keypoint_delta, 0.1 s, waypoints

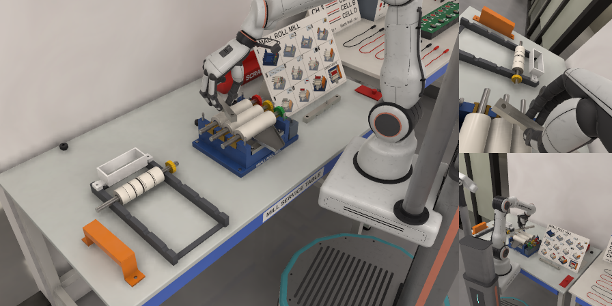R -20 786 1231, -2 100 1, -91 -1 -41, 14, tips 21 50 175, 33 86 177, 8 86 177, -14 60 80, -31 59 73. Base. Camera 1762, 0 63 78, 100 0 0

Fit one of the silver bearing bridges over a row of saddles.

R512504435487500496520501497t502524491i498487495m500489495r500500499l501500501 B500499500
